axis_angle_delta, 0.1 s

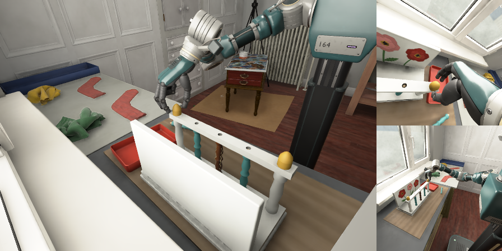R 604 -261 211, 0 1 -100, 89 -46 0, 37, tips 15 21 124, 24 73 125, 6 72 125, -10 40 66, -22 39 60. Base. Camera 952 134 484, -59 -59 -55, -68 73 -5

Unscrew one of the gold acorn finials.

position: 0.1 0.1 -0.2; rotation: -0.27 -0.60 -0.76 0.2; gripper: 2.9; thumb: 0.0 0.8 -0.1; index: -0.1 -0.3 0.0; middle: 0.0 -0.3 0.0; ring: 0.0 0.0 -0.2; little: 0.0 0.0 -0.1
base: 0.0 0.0 0.0
